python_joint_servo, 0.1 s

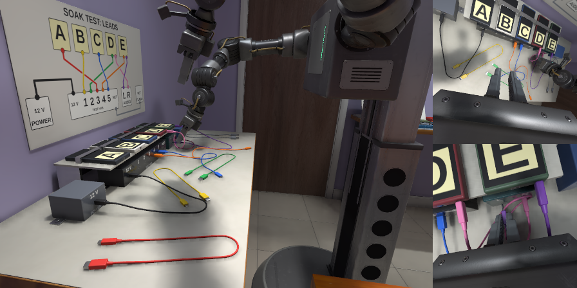R joints 87 9 -118 86 -55 -30 -14, 625 -88 39, 50 0 -86, -1 -100 0, 8. L joints 119 51 -104 128 -64 0 -6, 504 235 304, 39 -28 -88, 0 -95 31, 16. Torso joints 733. Base. Camera 314 873 321, 15 -95 -29, -99 -16 2
right.servo_j([1.525, 0.153, -2.056, 1.501, -0.954, -0.526, -0.238])
right.gripper.move(0.008)
left.servo_j([2.075, 0.882, -1.807, 2.241, -1.122, 0.001, -0.106])
left.gripper.move(0.016)
torso.move(0.733)
base.move(0.000, 0.000, 0.000)

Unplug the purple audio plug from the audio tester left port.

right.servo_j([1.536, 0.151, -2.062, 1.536, -0.971, -0.534, -0.200])
right.gripper.move(0.000)
left.servo_j([2.081, 0.882, -1.805, 2.239, -1.125, 0.009, -0.105])
torso.move(0.730)
